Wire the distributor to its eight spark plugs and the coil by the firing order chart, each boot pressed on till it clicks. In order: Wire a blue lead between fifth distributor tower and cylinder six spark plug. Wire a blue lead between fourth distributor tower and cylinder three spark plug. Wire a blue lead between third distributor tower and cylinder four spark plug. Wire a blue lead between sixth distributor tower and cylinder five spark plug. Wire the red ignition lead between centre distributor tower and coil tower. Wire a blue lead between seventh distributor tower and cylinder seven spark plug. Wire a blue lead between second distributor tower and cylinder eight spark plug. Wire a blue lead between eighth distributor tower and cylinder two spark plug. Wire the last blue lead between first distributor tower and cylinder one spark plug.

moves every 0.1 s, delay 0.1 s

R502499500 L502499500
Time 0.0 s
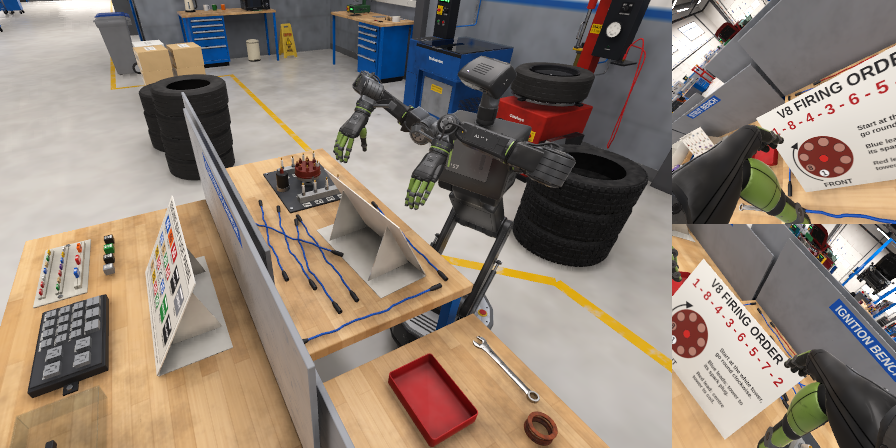C536 R517640552501600500434501425096t515488623i521606624m504606625r487607622l472604602e532605646 L566648496500600499565501576096t515512623i521394624m504394625r487393622l472396602e640607465

R502496500 L502496500
R502489500e500491500 L501490500e499491500
R501481500e500482500 L501481500e499482500
R501474500e500477500 L502475500e500476501
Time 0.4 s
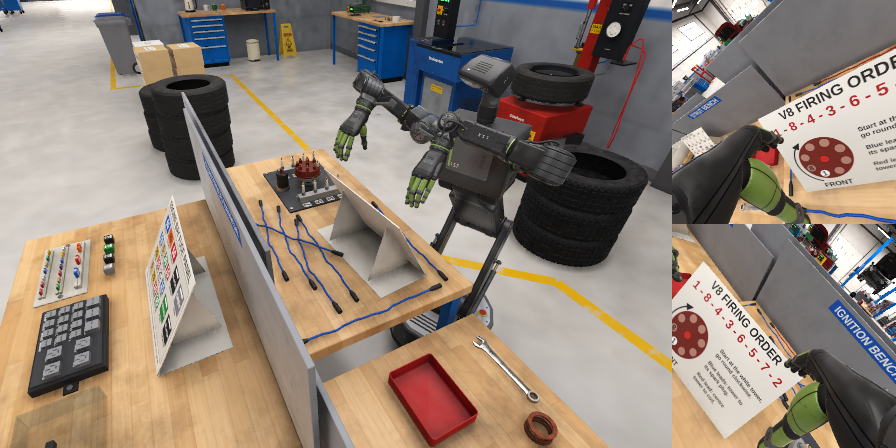C536 R517637552501600500434501425096t515488623i521606624m504606625r487607622l472604602e532603646 L566645496500600499565501576096t515512623i521394624m504394625r487393622l472396602e640606466

R502473500e501477500 L502473500e500477501
R502476500e500479500 L502476500e499479501
R502478500e500480500 L502478501e499479500
R502482500e499482501 L501483501e499481500
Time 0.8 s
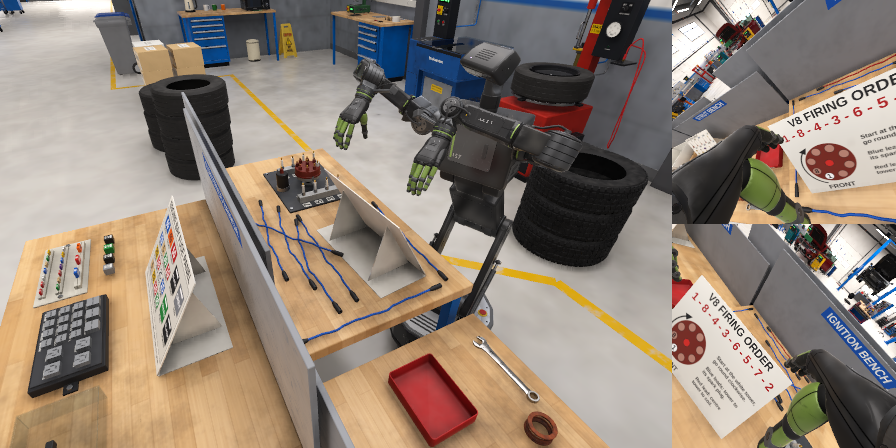C536 R517626552501600500434501425096t515488623i521606624m504606625r487607622l472604602e532593646 L566634496500600499565500576096t515512623i521394624m504394625r487393622l472396602e640596466

R501489500e498487501 L501489500e499486499
hold
hold
hold
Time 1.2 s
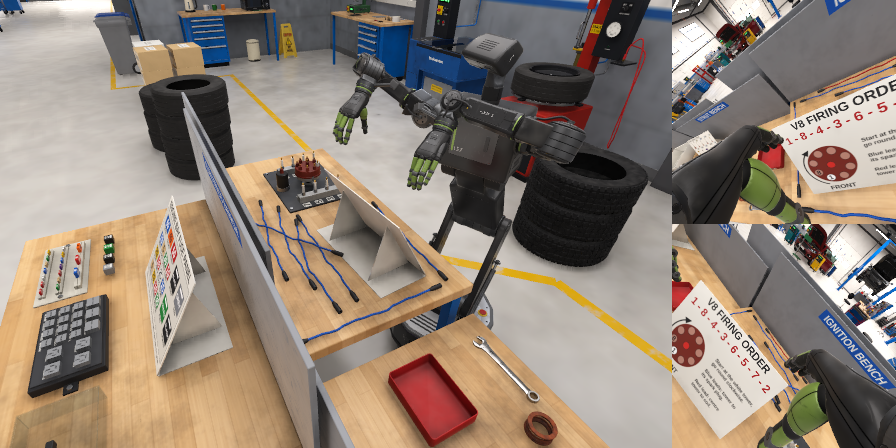C536 R516623552501600500434501425096t515488623i521606624m504606625r487607622l472604602e532587646 L566631496500600499565501576096t515512623i521394624m504394625r487393622l472396602e640590465

R503497501
hold
hold
Ri501500500r500489501l500498501
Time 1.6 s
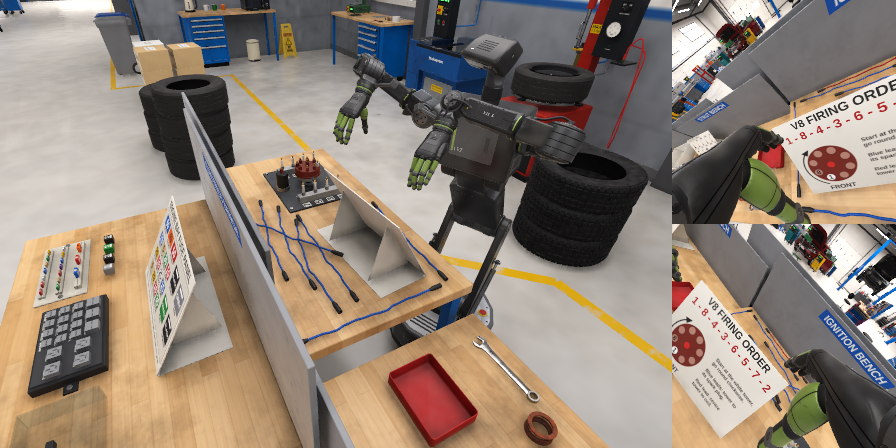C536 R517623552501600500434501425096t515488623i521606624m504606625r487607622l472604602e532588646 L566631496500600499565501576096t515512623i521394624m504394625r487393622l472396602e640590465

Ri502500500m501500500r500458494l502476507
Ri502500500m502500500r502437467l506446496
Rm502500500r503451448l507440468
Rl505463455
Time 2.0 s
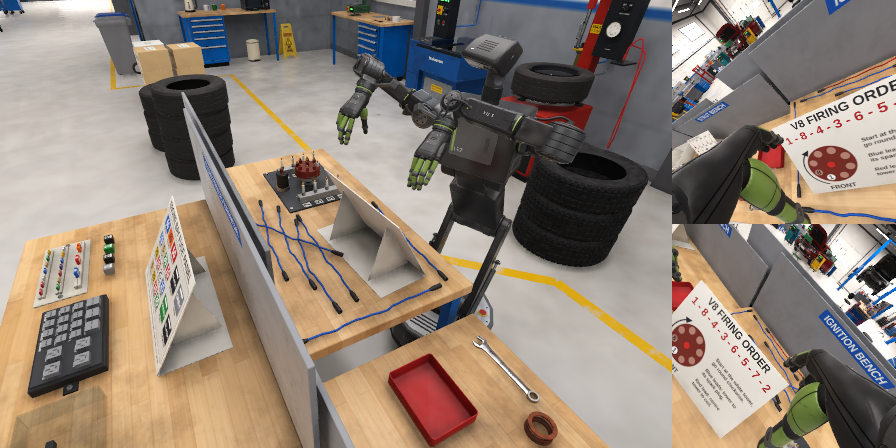C536 R517623552501600500434501425096t515488623i523605624m505606625r489549601l476561605e532588646 L566631496500600499565501576096t515512623i521394624m504394625r487393622l472396602e640590465

Rl501490466
Rl500500486
Rr500500498l500502495
Rr500501496l500501497
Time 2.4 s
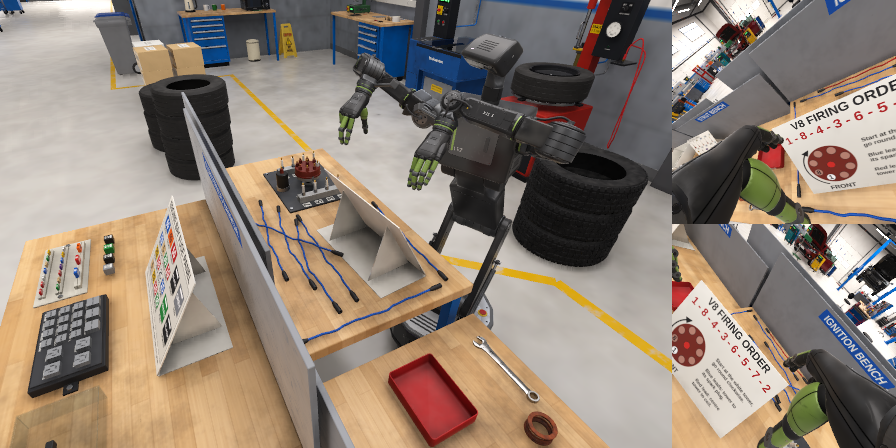C536 R517623552501600500434501425096t515488623i523606624m506606625r490540570l478538563e532588646 L566631496500600499565501576096t515512623i521394624m504394625r487393622l472396602e640590465

Li501500500r500511501l500502501
Rr500500498 Li502500500m501500500r500542494l502524507
Rr500500499 Li502500500m502500500r502563467l506554496
Lr503549448l507560468
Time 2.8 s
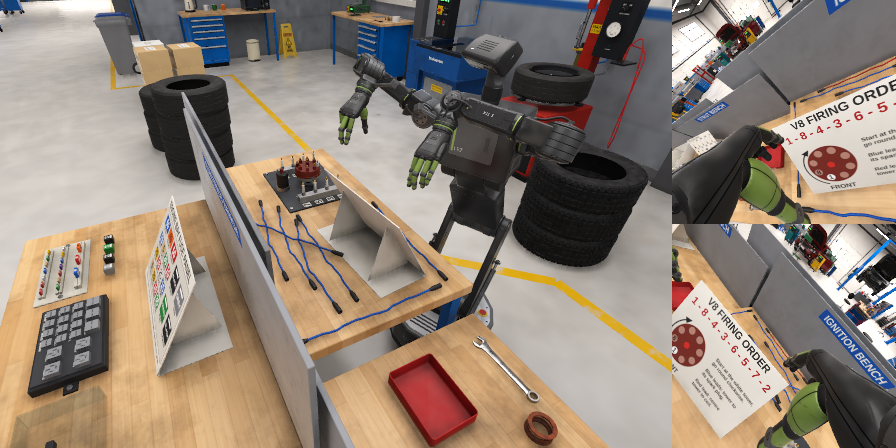C536 R517623552501600500434501425096t515488623i523606624m506606625r490540567l478539560e532588646 L566631496500600499565501576096t515512623i523395624m505394625r487425619l473412608e640590465

Ll505537455
Ll501510466
Ll500500486
Lr500500498l500498495
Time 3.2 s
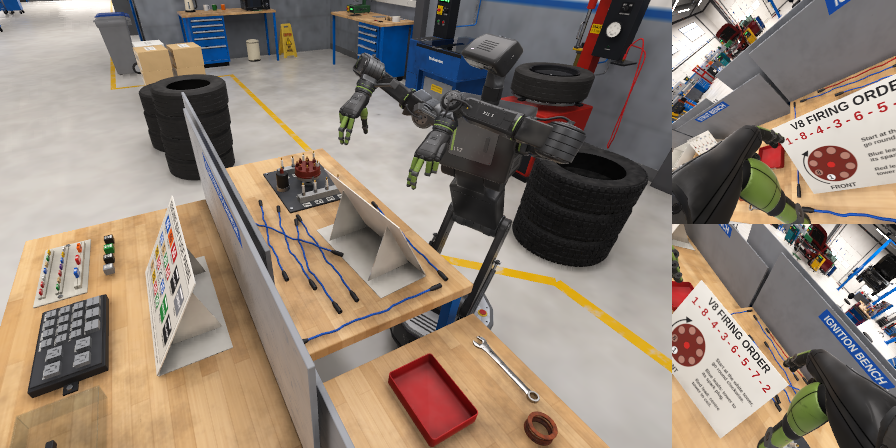C536 R517623552501600500434501425096t515488623i523606624m506606625r490540566l478539560e532588646 L566631496500600499565501576096t515512623i523394624m506394625r490460571l479462564e640590465

Lr500499496l500499497
R503499499499500499500
R506500498498500496500 Lr500500498
R510501497496501493500 Lr500500499
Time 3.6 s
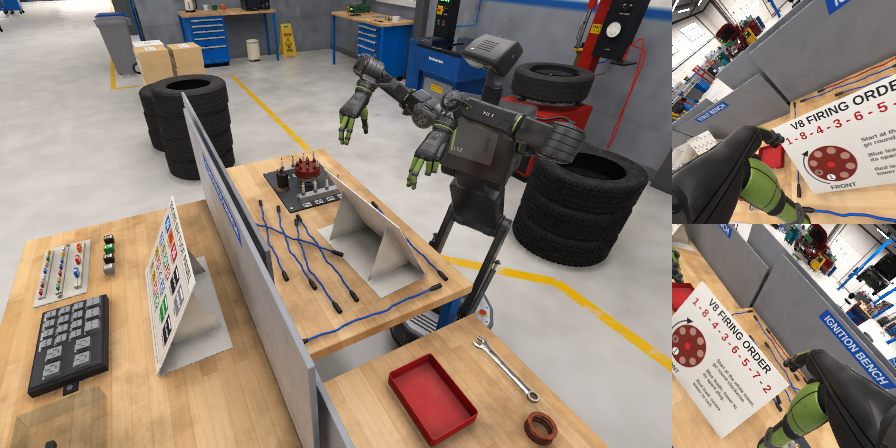C536 R517623552502600499434501425096t515488623i523606624m506606625r490540566l478539560e532588646 L566631496500600499565501576096t515512623i523394624m506394625r490459567l478461560e640590465

R513501495494501490500e500504503
R516500494493501487500e501504504
R518498493492502484500e501505504
R521497491490503482500e500508504
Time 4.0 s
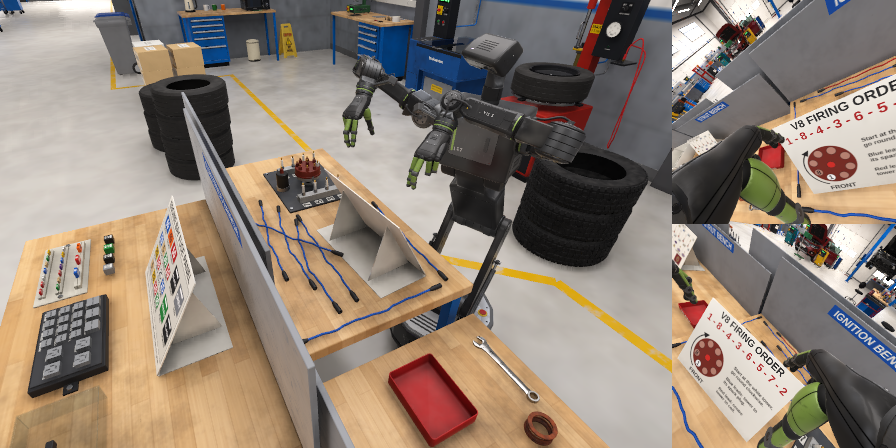C536 R523624549519598490433505426096t515488623i523606624m506606625r490540566l478539560e532589648 L566631496500600499565500576096t515512623i523394624m506394625r490460566l478461560e640590465

R523494490489503479500e499509505
R525491489488503475500e499510505
R525486487486504472500e499512506
R524482487485506470500e499514506
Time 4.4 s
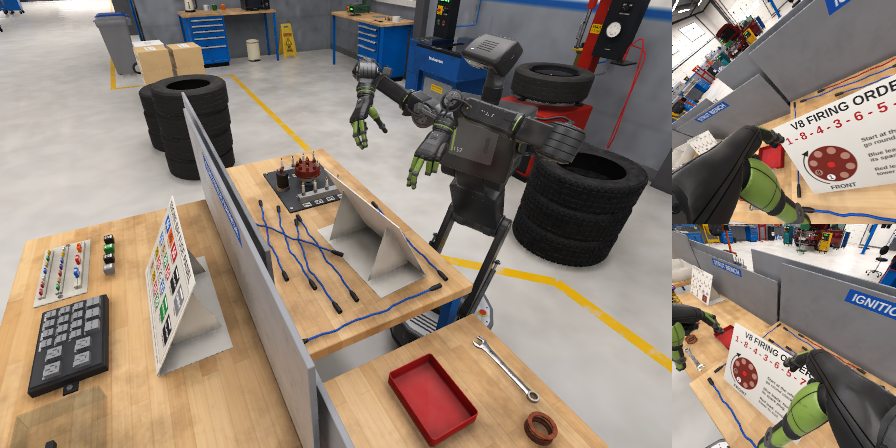C536 R532621545545586476433514427096t515488623i523606624m506606625r490540566l478539560e532593650 L566631496500600499565501576096t515512623i523394624m506394625r490460566l478461560e640590465

R523475487485507467500e498515506
R520470488485507464500e498515505
R514465489485508461500e498516504
R507460490485508458500e498517505
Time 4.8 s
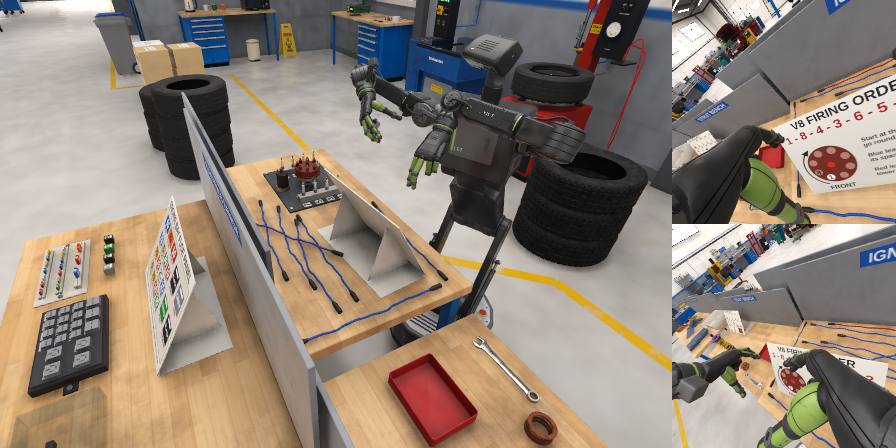C536 R542610538574549454436530429096t515488623i523606624m506606625r490540566l478539560e531598652 L566631496500600499565501576096t515512623i523394624m506394625r490460566l478461560e640590465

R500458491485508455500e497518503
R491458493486509453500e496520502
R482459496488509451500e496521501
R473462497489508449500e496519501
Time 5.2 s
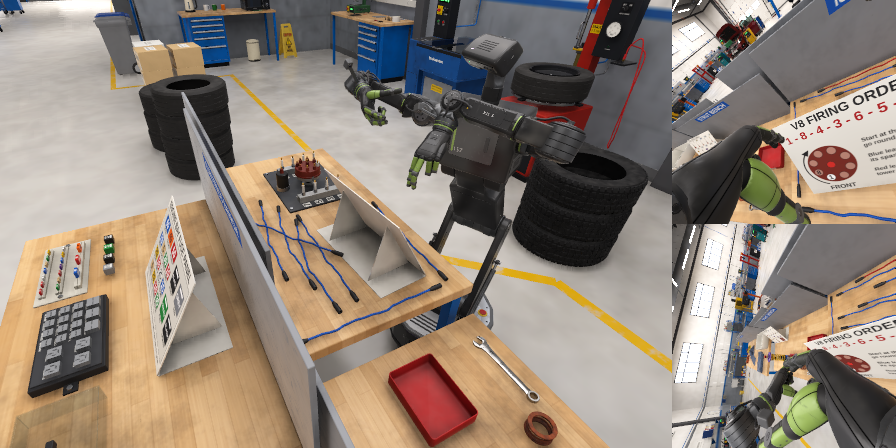C536 R540588533575476438458555428096t515488623i523606624m506606625r490540566l478539560e530606653 L566631496500600499565501576096t515512623i523394624m506394625r490460566l478461560e640590465

R465470498490508447500e495521498
R458479498492507446500e495520498
R454490498494505445500
R452501497496504443500
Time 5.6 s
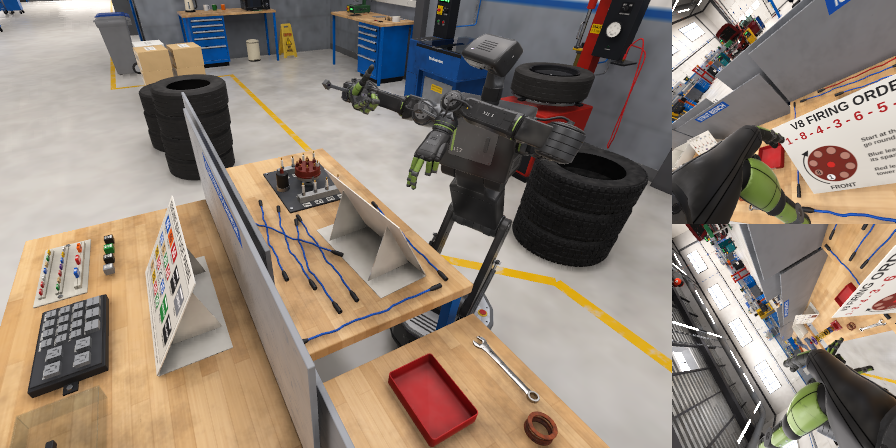C536 R524576532534429438492563423096t515488623i523606624m506606625r490540566l478539560e528614653 L566631496500600499565501576096t515512623i523394624m506394625r490460566l478461560e640591465

R453512495498503442500
R456522492499502441500
R463528490499500439500
R472531488500498436500e491518485
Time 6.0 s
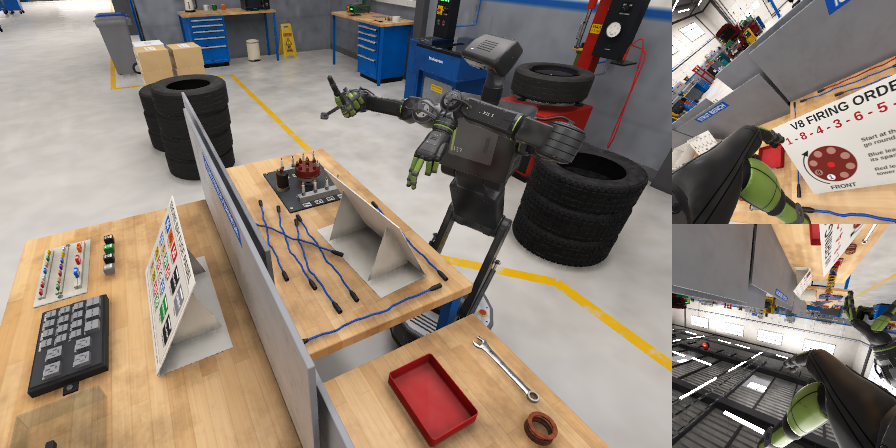C536 R498583530456433441542542420096t515488623i523606624m506606625r490540566l478539560e526622649 L566631496500600499565501576096t515512623i523394624m506394625r490460566l478461560e640590465

R482532487501497434500e490520482
R494533487502495436500
R503534488505495441500
R509533491508495449500
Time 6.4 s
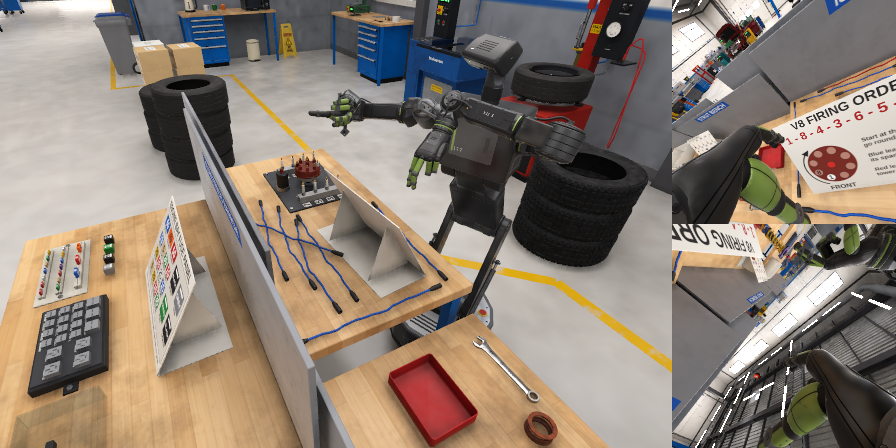C536 R490601524422497438562490422096t515488623i523606624m506606625r490540566l478539560e522630642 L566631496500600499565501576096t515512623i523394624m506394625r490460566l478461560e640590465

R513531495510495456500e494500488
R514528499512495462500e496495494
R515524502512495466500e497494496
R518519504511495469500e497493495
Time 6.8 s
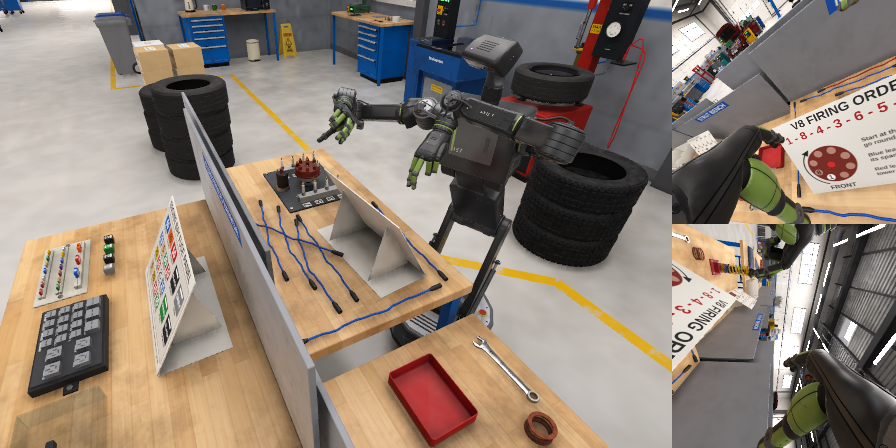C536 R496616523442553438552465422096t515488623i523606624m506606625r490540566l478539560e519631637 L566630496500600499565501576096t515512623i523394624m506394625r490460566l478461560e640591465

R519516506511494472500e498494498
R520510507510494474500e498494498
R521505508509494477500e498495497
R521503509509494479500e498496497
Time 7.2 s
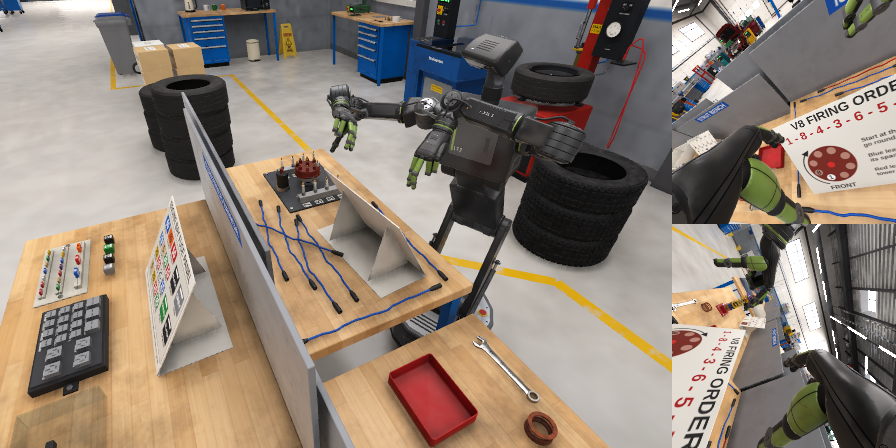C536 R503623526470577444543458420096t515488623i523606624m506606625r490540566l478539560e518628636 L566631496500600499565501576096t515512623i523394624m506394625r490460566l478461560e640590465

R519500509507494481500e499496499
R518498508506495483500e499497499
R516497508506495486500e499498499
R514497507505495488500e499498499
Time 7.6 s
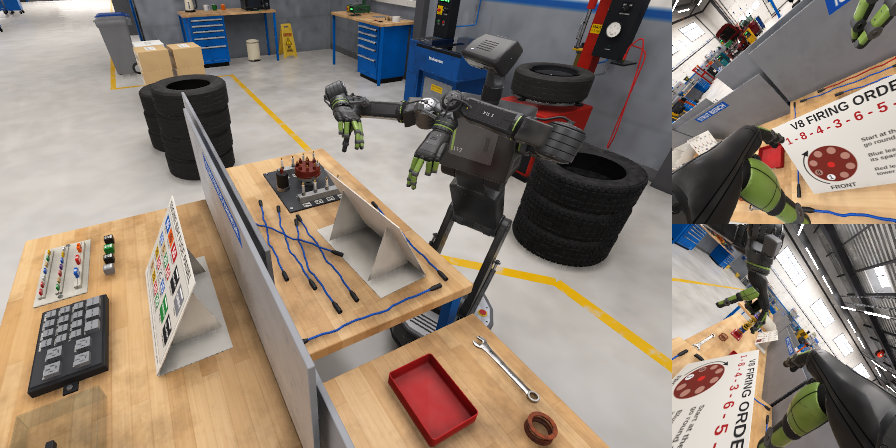C536 R513624530502588453536456418096t515488623i523606624m506606625r490540566l478539560e518626636 L566631496500600499565500576096t515512623i523394624m506394625r490460566l478461560e640590465

R511496506504496491500e499496499
R509496505503497493500
R507496503502498495500
R504498502501499497500
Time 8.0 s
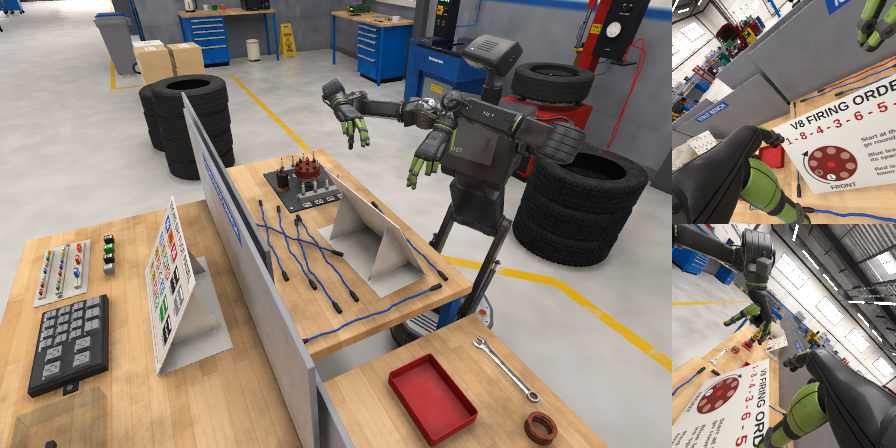C536 R518623533516589458535455418096t515488623i523606624m506606625r490540566l478539560e518624636 L566631496500600499565501576096t515512623i523394624m506394625r490460566l478461560e640590465

hold
hold
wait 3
R504498500
hold
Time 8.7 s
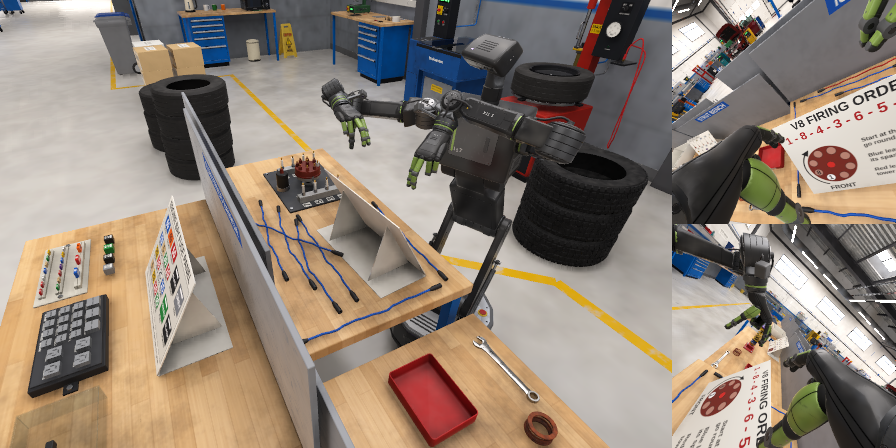C536 R518623533518589459534455418096t515488623i523606624m506606625r490540566l478539560e517624635 L566631496500600499565501576096t515512623i523394624m506394625r490460566l478461560e640590465

hold
hold
R497505491501504500500t500511501i500485501m500488500 L508498495499504502500t500489501i500515501m500512500
R491512482502509500500 L516497488499509504500
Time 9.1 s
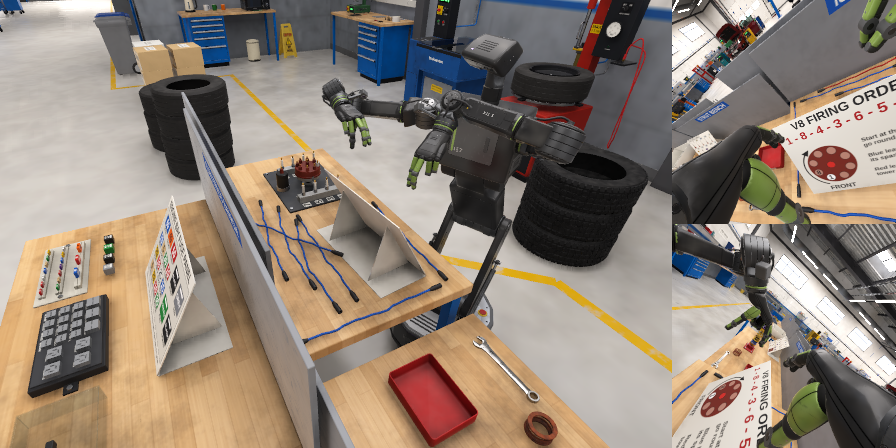C536 R519623533518589459534455418096t515488623i523606624m506606625r490540566l478539560e518624635 L566631496500600499565501576096t515512623i523394624m506394625r490460566l478461560e640590465

R487518474503513500500t500513501i500488500m500488500 L522496481499513506500t500487501i501512500m500512500
R485520469504515500500t500512500i501489500m500488500 L526495478499514507500t500488500i501511500m500512500
R483524466504517500500t500512500i501488500m500488500 L528494476498516507500t500488500i500512500m500512500
R482525465504518500500t500511500i500488500m500488500 L528495476498517507500t500489500i500512500m500512500
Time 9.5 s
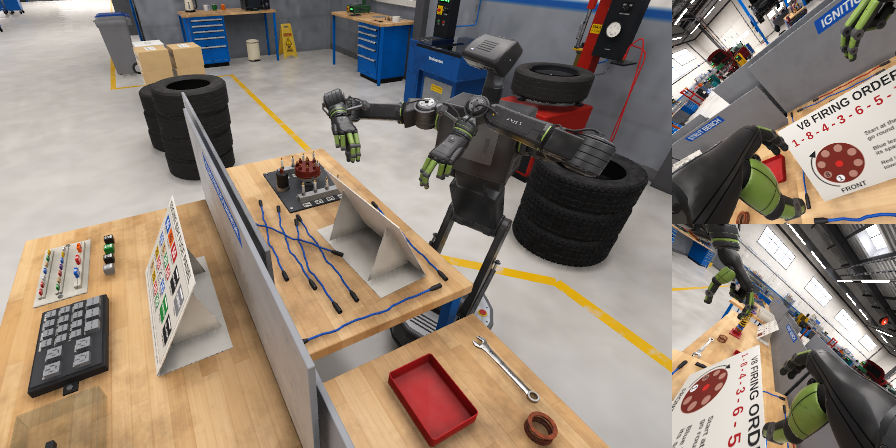C536 R512632521510592461517460410066t515506625i524585626m506588625r490540566l478539560e515626630 L575629488491600498578509562066t515494625i524415626m506412625r490460566l478461560e656595458

R481525465504518500500t500511500i500488500m500488500 L528495476498517508500t500489500i500512500m500512500e560521491
R481525465504518500500t500510500i500488500m500488500 L528495476498517508500t500490500i500512500m500512500
R480526465505518500500t500510500i500494500m500489500 L528494475498517508500t500490500i500506500m500511500
R480526464505518500500t500509500i500496500m500495500 L528495475498517507500t500491500i500504500m500505500
